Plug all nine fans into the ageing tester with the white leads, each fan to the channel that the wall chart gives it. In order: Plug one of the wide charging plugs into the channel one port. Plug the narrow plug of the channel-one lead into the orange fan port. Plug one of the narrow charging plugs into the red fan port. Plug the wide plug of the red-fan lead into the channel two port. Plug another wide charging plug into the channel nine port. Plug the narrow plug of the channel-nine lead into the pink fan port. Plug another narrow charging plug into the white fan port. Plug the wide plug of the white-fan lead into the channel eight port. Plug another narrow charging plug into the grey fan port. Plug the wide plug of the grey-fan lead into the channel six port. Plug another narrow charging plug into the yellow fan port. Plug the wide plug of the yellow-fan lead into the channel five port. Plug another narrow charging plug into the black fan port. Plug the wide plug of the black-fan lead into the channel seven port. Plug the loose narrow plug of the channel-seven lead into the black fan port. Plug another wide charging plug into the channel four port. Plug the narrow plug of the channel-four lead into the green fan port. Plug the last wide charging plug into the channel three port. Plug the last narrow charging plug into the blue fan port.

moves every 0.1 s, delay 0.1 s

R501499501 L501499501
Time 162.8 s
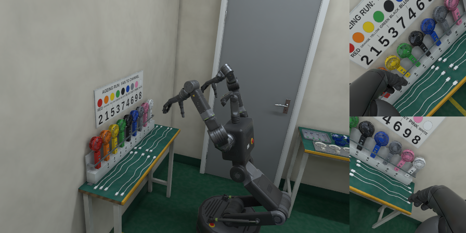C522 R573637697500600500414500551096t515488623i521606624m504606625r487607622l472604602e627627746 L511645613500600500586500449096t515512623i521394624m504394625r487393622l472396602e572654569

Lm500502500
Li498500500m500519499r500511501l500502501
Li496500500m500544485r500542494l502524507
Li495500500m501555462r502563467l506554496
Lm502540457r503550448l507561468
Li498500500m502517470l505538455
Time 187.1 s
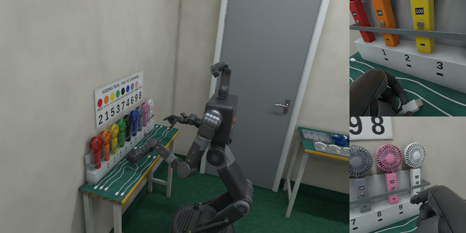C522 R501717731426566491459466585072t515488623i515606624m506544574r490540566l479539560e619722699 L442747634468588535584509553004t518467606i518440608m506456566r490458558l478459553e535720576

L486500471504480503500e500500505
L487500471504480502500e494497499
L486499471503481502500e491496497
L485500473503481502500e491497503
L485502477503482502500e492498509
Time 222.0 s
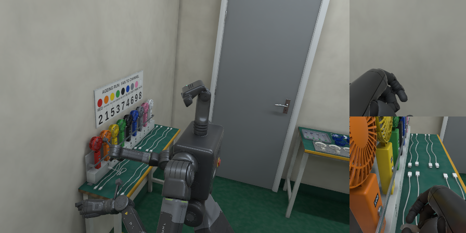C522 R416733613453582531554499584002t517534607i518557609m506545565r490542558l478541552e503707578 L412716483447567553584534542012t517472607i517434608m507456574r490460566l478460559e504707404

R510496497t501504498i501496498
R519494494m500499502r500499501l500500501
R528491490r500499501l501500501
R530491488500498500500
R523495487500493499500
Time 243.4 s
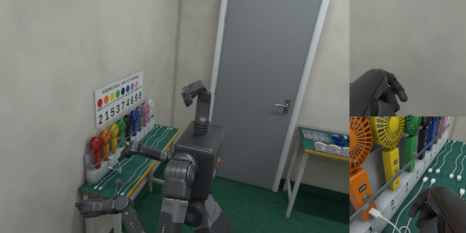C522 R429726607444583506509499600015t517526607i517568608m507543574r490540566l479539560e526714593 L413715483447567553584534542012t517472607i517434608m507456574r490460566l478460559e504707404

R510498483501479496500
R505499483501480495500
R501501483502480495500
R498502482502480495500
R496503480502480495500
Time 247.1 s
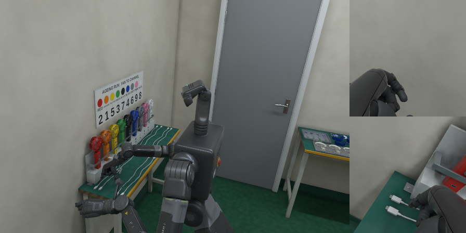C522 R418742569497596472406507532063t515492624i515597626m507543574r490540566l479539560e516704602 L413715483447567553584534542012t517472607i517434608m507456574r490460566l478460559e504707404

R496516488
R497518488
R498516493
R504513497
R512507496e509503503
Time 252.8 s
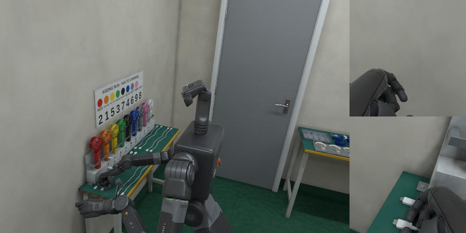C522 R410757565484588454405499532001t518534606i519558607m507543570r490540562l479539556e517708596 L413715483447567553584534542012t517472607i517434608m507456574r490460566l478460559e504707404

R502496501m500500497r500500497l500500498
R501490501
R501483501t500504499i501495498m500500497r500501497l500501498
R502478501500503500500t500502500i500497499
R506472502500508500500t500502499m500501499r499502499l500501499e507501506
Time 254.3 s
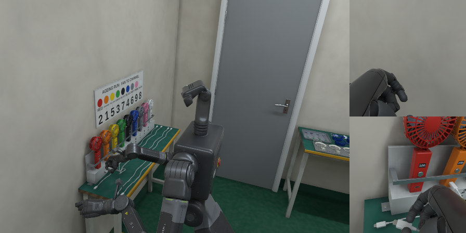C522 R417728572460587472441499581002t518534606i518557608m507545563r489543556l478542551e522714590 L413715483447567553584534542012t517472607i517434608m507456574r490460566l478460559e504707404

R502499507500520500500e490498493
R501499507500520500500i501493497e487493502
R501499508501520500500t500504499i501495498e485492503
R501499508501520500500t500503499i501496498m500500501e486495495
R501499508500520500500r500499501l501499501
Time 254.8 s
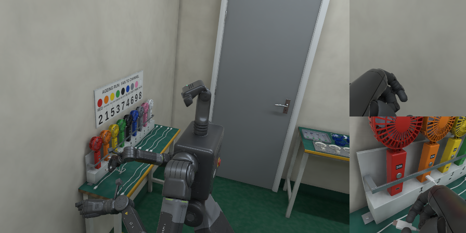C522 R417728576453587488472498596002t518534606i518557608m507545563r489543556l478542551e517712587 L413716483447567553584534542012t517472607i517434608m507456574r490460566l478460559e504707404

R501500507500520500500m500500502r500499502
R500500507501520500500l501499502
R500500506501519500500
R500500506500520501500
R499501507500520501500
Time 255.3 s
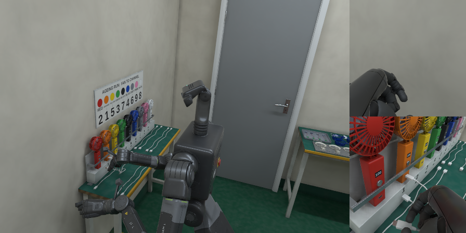C522 R417728580451587505507498600002t518534606i519557608m507545565r490542558l479541553e510712579 L413716483447567553584534542012t517472607i517434608m507456574r490460566l478460559e504707404

R496503510501518500500
R490508515501517500500
R487511518500515500500e480486494
R487510515500511500500m500500501e482486499
R491506510500507500500t501505498i501495497e487489501
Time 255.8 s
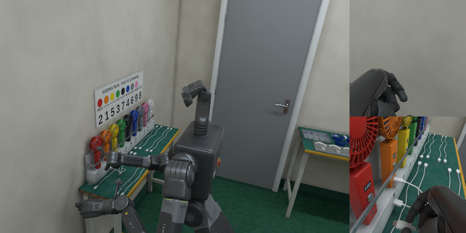C522 R413732586454587520536497593002t518534606i519557608m507545565r490542558l479541553e502707572 L413716483447567553584534542012t517472607i517434608m507456574r490460566l478460559e504707404

Rt501504499i501496498m500500499r500500499l500501499
Rm500500499
Rt500503499i500496498
Rm500500501l501499501
Rt500504498r500500501
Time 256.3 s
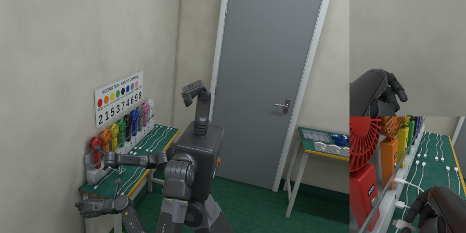C522 R412733588455587522540497592002t518534607i519557608m507545565r490542558l478541552e498705572 L413716483447567553584534542012t517472607i517434608m507456574r490460566l478460559e504707404

R497500502t501507497i502493496
R493500504499501500500t501510495i502491494m500500499r500500499l500501499e493493503
R489500505498501500500m500500498r500501498e488488506
R487500507497501500500i501490494e487485508
R488499506497501500500m500500498l500500499e488486506
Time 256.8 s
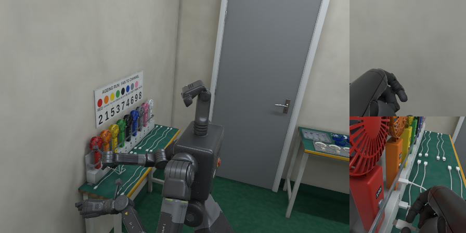C522 R408733589456587521541499591002t519534607i519557608m507545564r490543557l478541552e496702573 L413716483447567553584534542012t517472607i517434608m507456574r490460566l478460559e504707404

R491499505t501511494r500500499e491489505
Rt501510495e495494503
R499499502
Rt500510495
R501499501
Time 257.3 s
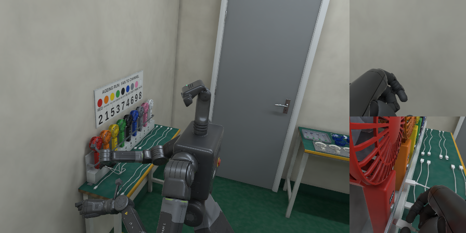C522 R405733590456588520541501591002t519534607i518557608m507545563r490543556l478541551e492698575 L412716483447567553584534542012t517472607i517434608m507456574r490460566l478460559e504707404

hold
hold
R501499501500498500500
R501500501500496500500
R501500501500493500500
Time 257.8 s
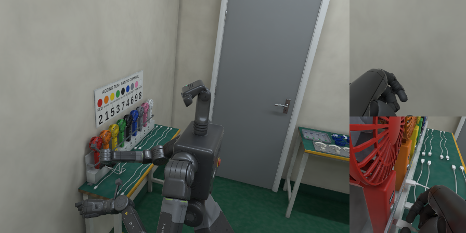C522 R405733590456588519540500592002t519534607i518557608m507545563r490543556l478541551e492698575 L412716483447567553584534542012t517472607i517434608m507456574r490460566l478460559e504707404

R501500500501492500500
R501500501501493500500
hold
R500499501500498500500
hold
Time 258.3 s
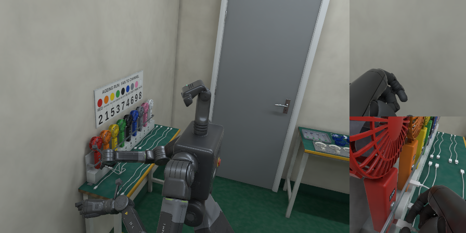C522 R405734590454588515531500595002t519534607i518557608m507545563r490543556l478541551e495700578 L412716483447567553584534542012t517472607i517434608m507456574r490460566l478460559e504707404

hold
R500498501
R499498502
R498498502
R498499502
hold
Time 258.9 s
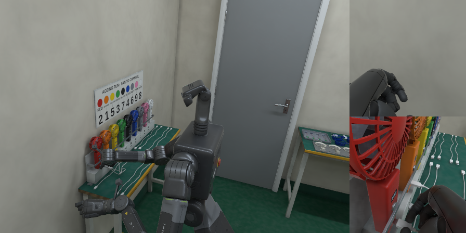C522 R405733591454588515530499595002t519534607i518557608m507545563r490543556l478541551e495699578 L412716483447567553584534542012t517472607i517434608m507456574r490460566l478460559e504707404

R499499501t500511494
Rt501513493i503488493
Rt501515492i503486492
Rt501517490i503484490
Rt501520488i504482487
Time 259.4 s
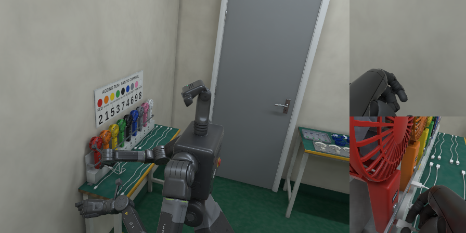C522 R404733591454588515530499595002t519534607i518557608m507545563r490543556l478541551e495699578 L413716483447567553584534542012t517472607i517434608m507456574r490460566l478460559e504707404

Rt502521487i504481486
R499499501499501500500
R497499501498502501500
R496499502498503501500
R495499502498503501500
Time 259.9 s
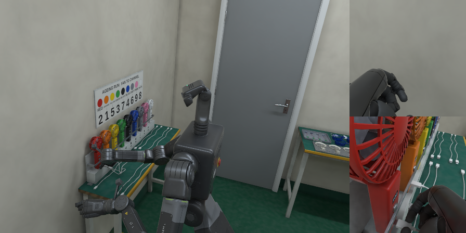C522 R404733591454588515531501595001t518534607i519557608m507545563r490543556l478541551e494699578 L413715483447567553584534542012t517472607i517434608m507456574r490460566l478460559e504707404

R494499502497503501500
R494499503497503502500
R494499502498502502500
R495499502499501501500
hold
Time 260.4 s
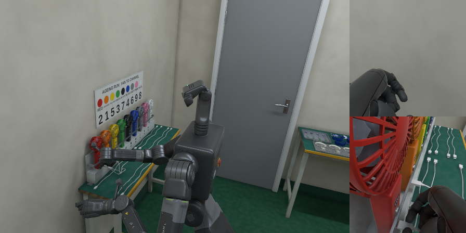C522 R403733591453587514536505593001t516535607i519557608m507545563r490543556l478541551e493698577 L413715483447566553584534542012t517472607i517434608m507456574r490460566l478460559e504707404

hold
R495498502500502501500
R493498502500504502500
R491497502500504503500
R491498502500504504500e493492500
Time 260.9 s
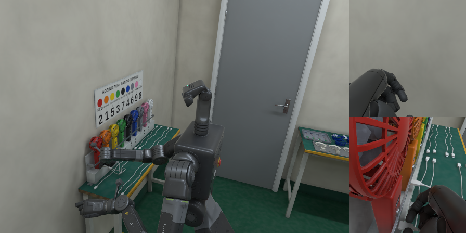C522 R403733591453587515539505592001t515535607i519557608m507545563r490543556l478541551e492697576 L413715483447566553584534542012t517472607i517434608m507456574r490460566l478460559e504707404

hold
hold
Rt507520487
hold
hold
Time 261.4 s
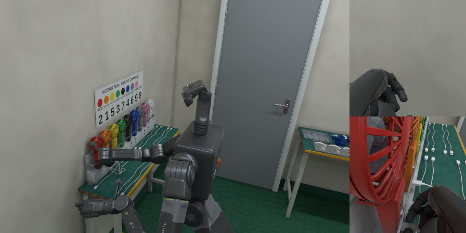C522 R401733591451586517542506590001t515535606i519557608m507545563r490543556l478541551e490695576 L413715483447566553584534542012t517472607i517434608m507456574r490460566l478460559e504707404

R499499501500498500500
R500499501501496500500
R502500500502495499500
R504500500503495499500
R503500500t507519489i504482488m500501500r500501499l500501499
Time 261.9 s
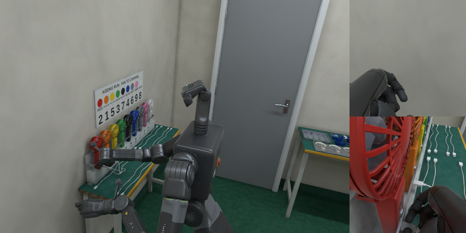C522 R401733591451586516538505592001t516535607i519557609m507545563r490543556l478541551e492696577 L412716483447567553584534542012t517472607i517434608m507456574r490460566l478460559e504707404

R501500501t505514492i502486491m500501499
hold
Rt503516491i503485491
Rt503518489i503484489
Rt503520487i503482487m500500501
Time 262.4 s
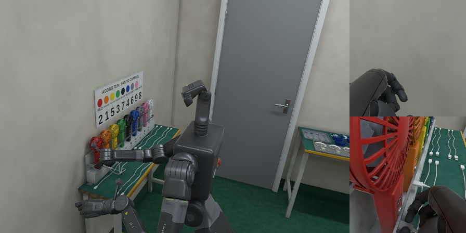C522 R402733591451586516536503593002t520534607i520557608m507546562r490543555l478542550e492697578 L413716483447567553584534542012t517472607i517434608m507456574r490460566l478460559e504707404

Rt503521487
Rt503514492i503487492 Lt500502500i500498500
Rt501504498i501497498m500500499
Rt500499500i500501500m500500499
Rt500498500i500502500
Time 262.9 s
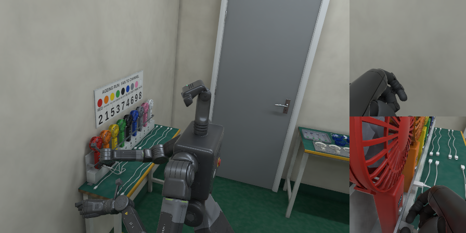C522 R402733591451586516536503593002t519534607i518557608m507546562r490543555l478542550e492697578 L413716483447567553584534542014t517474607i517432608m507456574r490460566l478460559e504707404

Rt500497500i499503500
Rt500497500i499503500
Rt499495500i499506500m500499503r500499502l500499501
Rt499498500m500498507r500496504l501498505
Rm500499508r500499505l501498503
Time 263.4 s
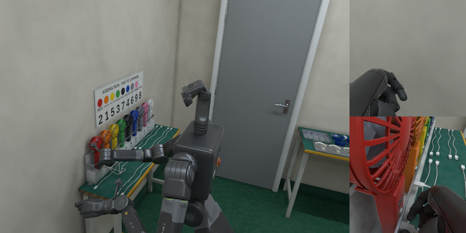C522 R402733591451586516536503593009t519529607i518563608m507545564r490543557l478542551e492697578 L412716483447567553584534542015t517474607i517432608m507456574r490460566l478460559e504707404

Rm500499507r500499503l501498505
R502498500500499501500m500500505r500501504l500500503
R508496498501499502500t499500499m500500504r500500504l500500503
R515494496503499503500l500500503
R522491494504498505500r500500502
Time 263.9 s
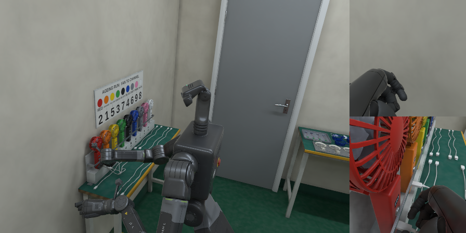C522 R404731590449584517535502594010t518529606i517565608m507543574r490541564l478540558e495700579 L412716483447567553584534542015t517474607i517432608m507456574r490460566l478460559e504707404

R527489492504495505500r500500502
R529489492502490503500r500499501l501500501
R528490493501486500500r500499501e528512524
R529492493500483497500e528509527
R530492493500481497500e530507528 L500499502
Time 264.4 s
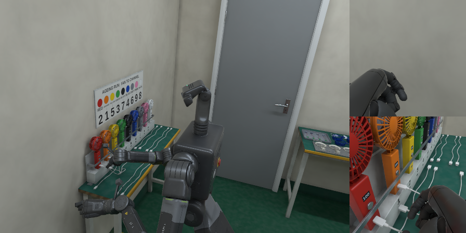C522 R416727586443581512520500598010t517529606i517565608m507544574r490540566l479539560e506706586 L413716483447567553584534542015t517474607i517432608m507456574r490460566l478460559e504707404

R530491497500480497500e532505529 L501500505499502499500
R530491502501481499500e534501531 L501502510497504497500
R530491508504483503500e539498533 L501504518494508495500
R531492513507485507500e545495535 L501505525492510493500
R531492518509486509500e549490537 L501506529491512492500
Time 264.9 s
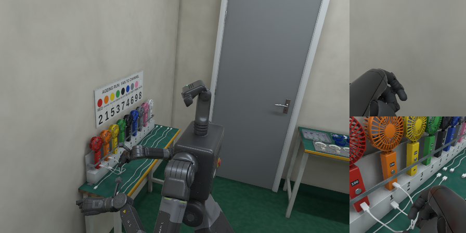C522 R432722586442582497488495599010t517529606i517565608m507544574r490540566l479539560e523708601 L413717488454572553589532533015t517474607i517432608m507456574r490460566l478460559e500707405

R530492521509486510500 L501508531491513491500
R530491522509486510500 L501508531491514491500
R530491522509486510500 L502507531491514491500
R530491522509486510500 L501507531490514491500
R526493519508487508500 L501507531490514491500
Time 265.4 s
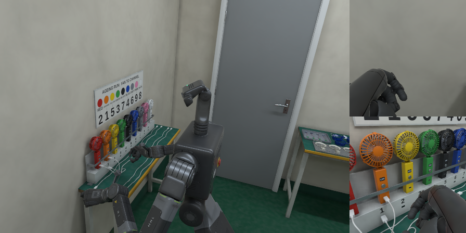C522 R447718596430571494467476591010t517529606i517565608m507544574r490540566l479539560e550699620 L415722503478585548597521507015t517474607i517432608m507456574r490460566l478460559e484705411

R519495513506491506500e530468520 L501507531491514491500
R511496508503495504500 L501507531491513491500
L500508531491513491500
L500508530491513492500
L501507529491513492500
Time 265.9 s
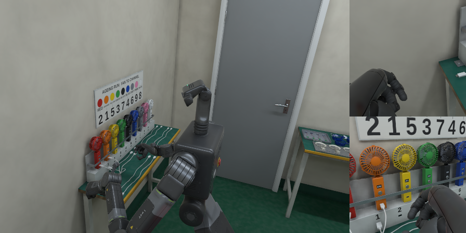C522 R454716601426566490459466585010t517529606i517565608m507544574r490540566l479539560e564686628 L416726518502594535598505482015t517474607i517432608m507456574r490460566l478460559e469704424

L501506525492511493500
L501504518495508495500
L501502510497505497500
R501499499 L500500504
R501499499501499500500
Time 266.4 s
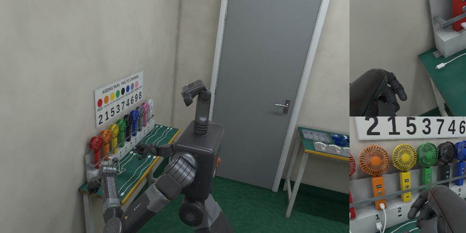C522 R454716601426566491459466585010t517529606i517565608m507544574r490540566l479539560e564686628 L417729528515596524594493467015t517474607i517432608m507456574r490460566l478460559e461702436

hold
R500499499500500500500
hold
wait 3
R499499498 L500500498
hold
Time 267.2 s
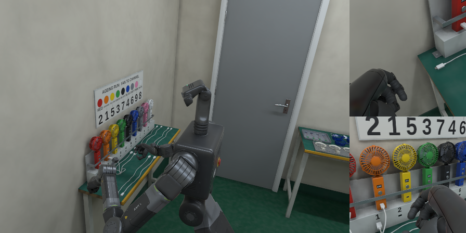C522 R454716601426566490459466585010t517529606i517565608m507544574r490540566l479539560e564686629 L417729528515596524594493468015t517474607i517432608m507456574r490460566l478460559e461702437

hold
hold
hold
B500496500
B500489500
B500482500
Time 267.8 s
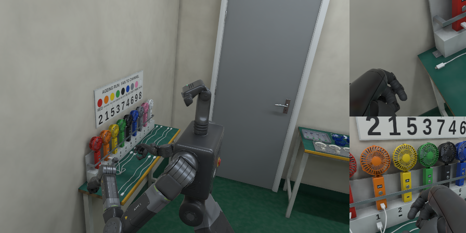C522 R454716601426567491459466585010t517529606i517565608m507544574r490540566l479539560e564686629 L417729528515596524594493468015t517474607i517432608m507456574r490460566l478460559e461702437

B500476500
L501499502 B500470500
B500464500
B501459500
B501455501
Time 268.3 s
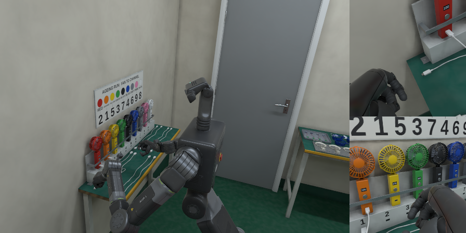C522 R458716614426567491459466585010t517529606i517565608m507544574r490540566l479539560e568686642 L422729541515596524594493468015t517474607i517432608m507456574r490460566l478460559e466702450

B500450501
B500446500
B500442500
B500439500
B501438501
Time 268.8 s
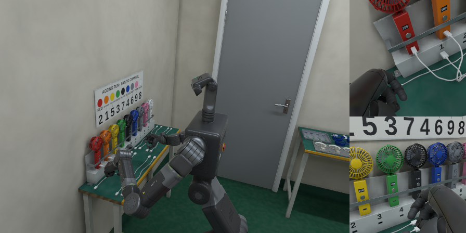C522 R467716641426567490459466584010t517529606i517565608m507544574r490540566l479539560e577686669 L431729568515596524594493468015t517474607i517432608m507456574r490460566l478460559e474702477

B501437501
B500435500
B500436500
B501437500
B501438501
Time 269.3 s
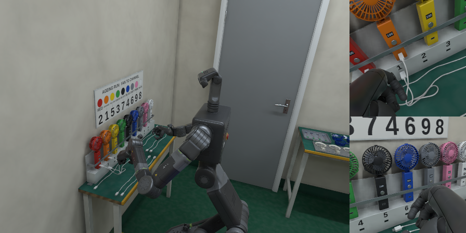C522 R478716674426567490458466584010t517529606i517565608m507544574r490540566l479539560e588686702 L442729601515596524594493468015t517474607i517432608m507456574r490460566l478460559e486702510

B500439501
B500443500
B500446500
B500450500
B500454500
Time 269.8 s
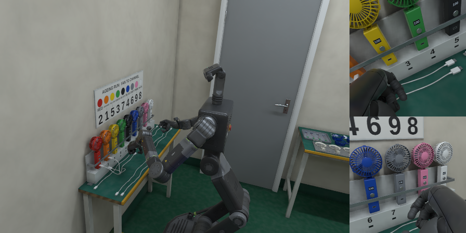C522 R488716705426566490458466584010t517529606i517565608m507544574r490540566l479539560e598686733 L452729632515596524594493468015t517474607i517432608m507456574r490460566l478460559e496702540

B501460500
B501465501
B500471500
B500477500
B500484500
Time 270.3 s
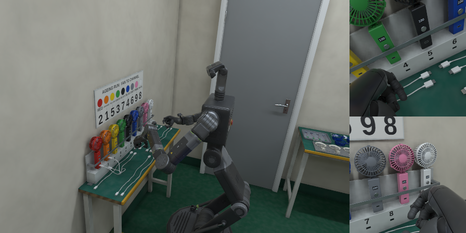C522 R495716726426566490458466584010t517529606i517565608m507544574r490540566l479539560e605686755 L459729653515596524595493468015t517474607i517432608m507456574r490460566l478460559e503702562

B500490500
hold
hold
L499500499
L496505502t500507501i499494500
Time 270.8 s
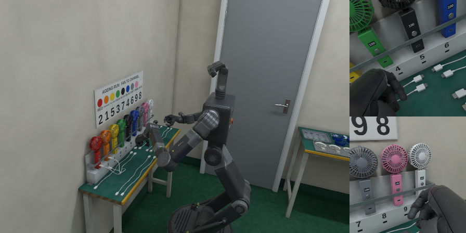C522 R496716729426566490458466584010t517529606i517565608m507544574r490540566l479539560e606686757 L460729656515596524595493468015t517474607i517432608m507456574r490460566l478460559e504702564

L491511505t499510501i498489501
L483520509t498514508i498485509
L476526510t498514514i499484517
L478525508t500517514i500486514
L485517505500500500500t502518509i500486507
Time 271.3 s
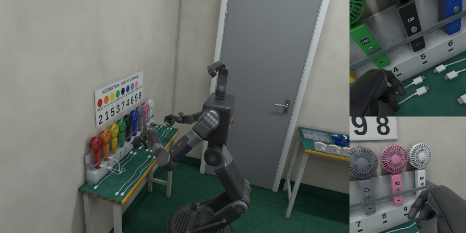C522 R496716729426566490458466584010t517529606i517565608m507544574r490540566l479539560e606686757 L454737659515596524594493468038t515489616i515414619m507456574r490460566l478460559e504703569

L492508502t502513503
Lt500507501i500494500
Lt498502500
hold
Lt499500500
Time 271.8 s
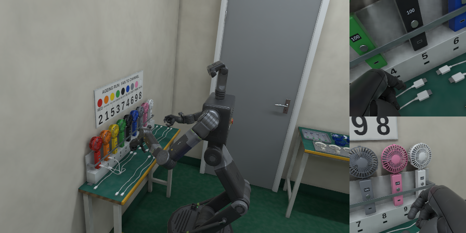C522 R496716729426566490458466584010t517529606i517565608m507544574r490540566l479539560e606686757 L450741660515596524594493468064t515507624i515400626m507456574r490460566l478460559e503703572

L501502501
L502505504
L504511509
L505516513
L505518513
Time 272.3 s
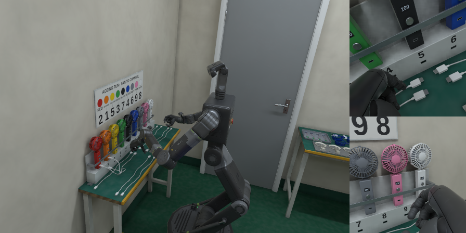C522 R496716729426567490458466584010t517529606i517565608m507544574r490540566l479539560e606686757 L450745663515596524594493468064t515508624i515400626m507456574r490460566l478460559e504704573

L503516507
L505512501
L510507496
L512499493
L507488489
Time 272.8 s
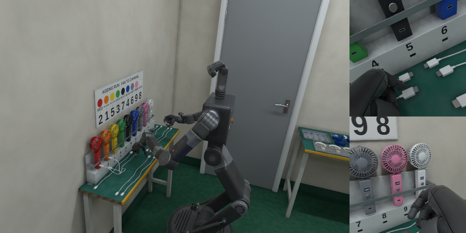C522 R496716729426567490458466584010t517529606i517565608m507544574r490540566l479539560e606686757 L454751665515596524594493468064t515508624i515400626m507456574r490460566l478460559e507706576

L501482489
L497482491
L497489495
L499494498
hold
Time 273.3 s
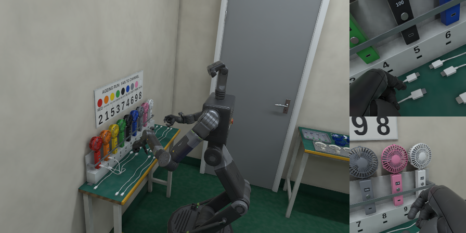C522 R496716729426566490458466584010t517529606i517565608m507544574r490540566l479539560e606686757 L454745662515596524594493468064t515508624i515400626m507456574r490460566l478460559e506705572

L500499499
hold
L499500499t500498500i500501500
L496501499t500492500i500506500
L491501499501501502500t500489499i500509499
L483503498501500504500t500490496i500505499e495496500
L478504498502500505500t500490490i500502497
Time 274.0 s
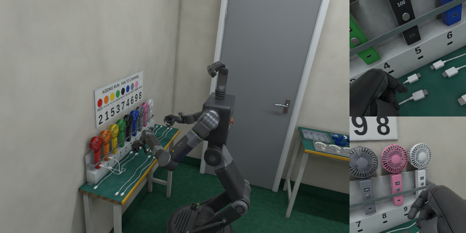C522 R496716729426566490458466584010t517529606i517565608m507544574r490540566l479539560e606686757 L453745661514596524594494467053t515500625i515408627m507456574r490460566l478460559e506705572

L480504498t501488484i500505490
L486502498501500502500t501490486i501511482
L493501499501500502500t501489491i501510484
Lt501490497i501509492
Lt500495499i501510498
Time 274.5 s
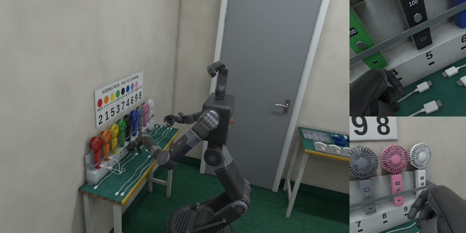C522 R496716729426567490458466584010t517529606i517565608m507544574r490540566l479539560e606686757 L444747661509596526594500467028t516482607i516422609m507456574r490460566l478460559e504703572

L500499499i501510500
Li501505500
Li500503500
Lt500499500
Lt501496500
L501499500t501496500
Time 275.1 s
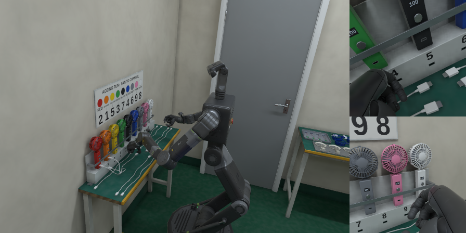C522 R496716729426566490458466584010t517529606i517565608m507544574r490540566l479539560e606686757 L444747661509596526595500467017t516477606i517433608m507456574r490460566l478460559e504704572

Lt500499499i500503499
Lt500495498i501507497m500500498r500500498l501500499
Lt500501500i500501500m499500500r499500500l501500501
Lt500496499i500502499m500500499r500500499l501500499
L500502500500501500500t500500501i499496501m500500502r500500501l500500501
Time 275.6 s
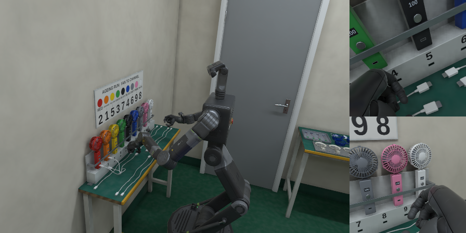C522 R496716729426566490458466584010t517529606i517565608m507544574r490540566l479539560e606686757 L444747661509596526595500467009t517472605i518438606m506456573r490460565l479460559e504704572

L499506503500503500500m500500501
L499511506500504500500
L499516507500506500500i500499501
L500517506500505500500
L500515503
